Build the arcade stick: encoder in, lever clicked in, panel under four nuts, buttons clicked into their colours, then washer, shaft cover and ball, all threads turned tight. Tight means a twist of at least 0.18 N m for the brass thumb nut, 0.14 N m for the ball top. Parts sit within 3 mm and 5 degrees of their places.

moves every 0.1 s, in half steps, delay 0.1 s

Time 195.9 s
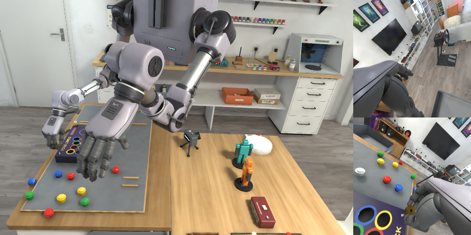C529 R372686498500600500479500402018t515529624i522563625m505562625r488543556l472540551e429616580 L465592362500600500559500581096t515512623i526395624m505394625r484394622l460398603e500601432

R498500499
R496502499500502500500
R496502499
hold
hold
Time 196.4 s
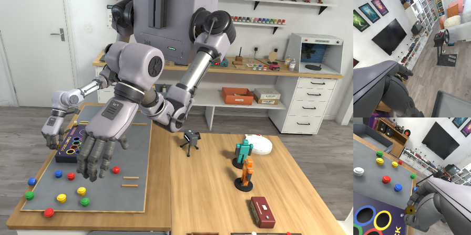C529 R372686498500600500478500402018t515529624i522563625m505562625r488543556l472540551e428616579 L465592362500600500559500581096t515512623i526395624m505394625r484394622l460398603e500601432

hold
hold
hold
R499498502
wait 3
R501520498
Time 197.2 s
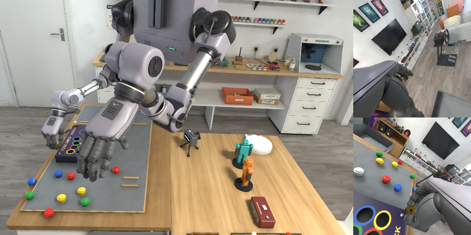C529 R372686498500600500478500402018t515529624i522563625m505562625r488543556l472540551e428616579 L465592362500600500559500581096t515512623i526395624m505394625r484394622l460398603e500601432

R503538497
R505540497
R502528501
R499516502
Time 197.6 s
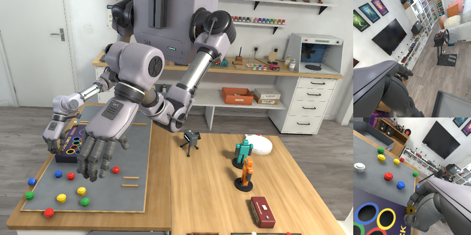C529 R372693498500600500478500402018t515529624i522563625m505562625r488543556l472540551e430618575 L465592362500600500559500581096t515512623i526395624m505394625r484394622l460398603e500601432

hold
R500502500
hold
R500502500500506500500
R498502499500542500500
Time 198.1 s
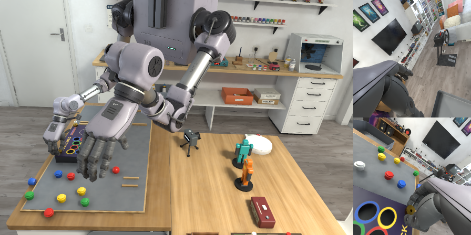C529 R372694498500600500477500403018t515529624i522562625m505562625r488543556l472540551e430618575 L465592362500600500559500581096t515512623i526395624m505394625r484394622l460398603e500601432

R498504499501580498500
R500502500500596500500
R500502500501600503500
R501502498501602503500
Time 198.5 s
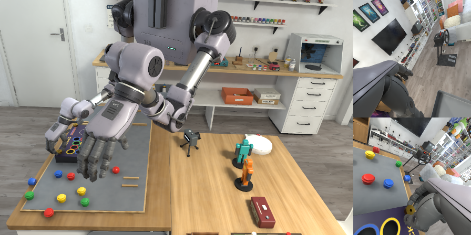C529 R372694498501600500429500430018t516529624i522562625m505561625r488543556l472540551e442622571 L465592362500600500559500581096t515512623i526395624m505394625r484394622l460398603e500601432

R500502500502602501500
R500502500502604501500
R500502500501604503500
R500502500501602503500
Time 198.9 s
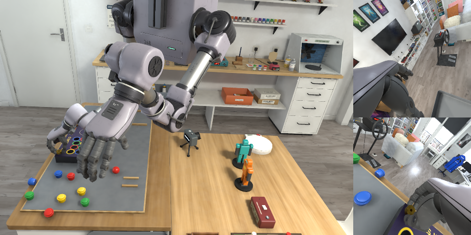C529 R372694498501600500400501507018t515529624i522562625m505561625r488543556l472540551e452626553 L465592362500600500559500581096t515512623i526395624m505394625r484394622l460398603e500601432

R500502500502600501500
R500502500502602501500
R500502500502602501500
R500502500500602500500
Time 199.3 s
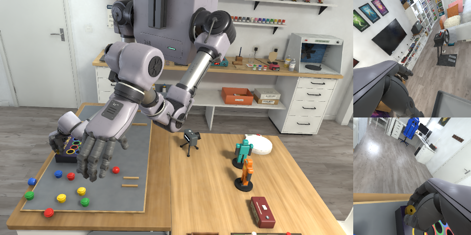C529 R372694498500600499432500573018t515529624i522562625m505562625r488543556l472540551e446626535 L465592362500600500559500581096t515512623i526395624m505394625r484394622l460398603e500601432

R500502500501602498500
R500502500501600498500
R500502500503602499500
R500500500503602499500
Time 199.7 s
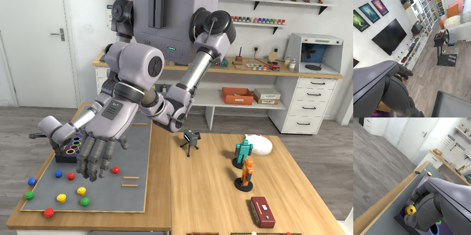C529 R372694498499600500500500600018t515529624i522562625m505562625r488543556l472540551e431622522 L465592362500600500559500581096t515512623i526395624m505394625r484394622l460398603e500601432

R500500500501596498500
R500500500501560498500
hold
hold
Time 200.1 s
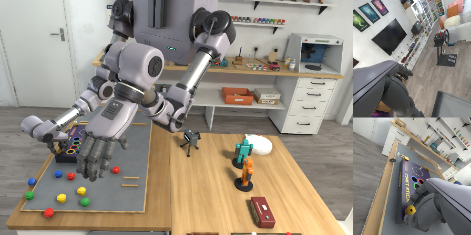C529 R372694498500600500543500590018t515529624i522563625m505562625r488543556l472540551e422618519 L465592362500600500559500581096t515512623i526395624m505394625r484394622l460398603e500601432

hold
Rt502510497i500494498m500495498
R500502500500492500500t501503499i500498499m500498499
R500502500500454500500t500499500i500501500m500501500
R501502498499412502500
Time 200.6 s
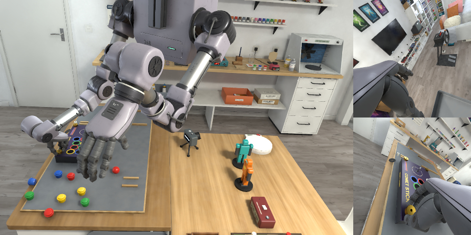C529 R372694498500600500541500591019t515529624i522563625m505562625r488543556l472540551e422618519 L465592362500600500559500581096t515512623i526395624m505394625r484394622l460398603e500601432

R503502499499394502500t500499500i500501500m500501500
R501500498500388500500t500499500m500501500
R498498499500388500500t500497500i500502500m500503500
R502500501499386502500t500496500i500504500m500504500
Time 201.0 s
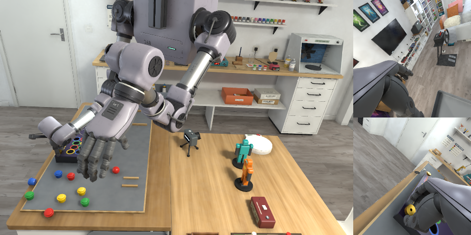C529 R372694498501600500471500596022t515527624i522565625m505564625r488543556l472540551e437624526 L465592362500600500559500581096t515512623i526395624m505394625r484394622l460398603e500601432

R504500501499386502500t500497500r500500501
R502500501499388502500t500499500m500502500r500498505l500499504
R499498502499388502500i500501500r500497506
R501498503497386501500m500501500r500498507l500499504
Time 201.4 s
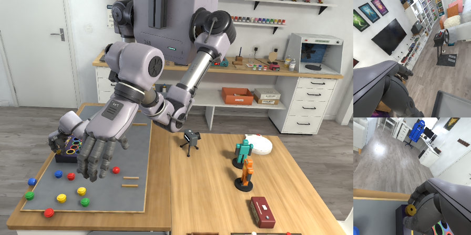C529 R372694498501600501410501543029t515524624i522569625m505568625r488542557l472540552e450626543 L465591362500600500559500581096t515512623i526395624m505394625r484394622l460398603e500601432

R500498500497388501500r500499505l500499504
R499498502497390501500r500500504l500499504
R499498502497392501500l500499503
R499498502497396501500
